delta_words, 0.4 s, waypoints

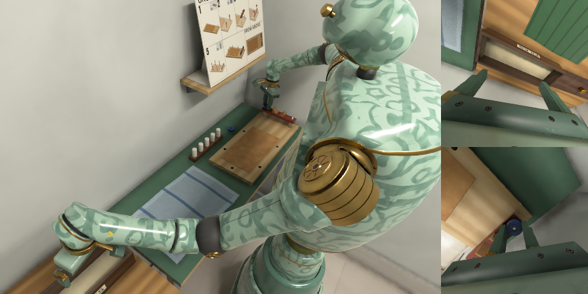R 293 793 1228, 0 100 0, -41 0 91, 31. L -302 702 330, -23 97 10, -38 1 -92, 110. Base. Camera 882, 4 67 74, 100 -6 0

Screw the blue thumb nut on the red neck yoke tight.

R left 2 down 1 cw 16 open 10 L right 0 B500500500
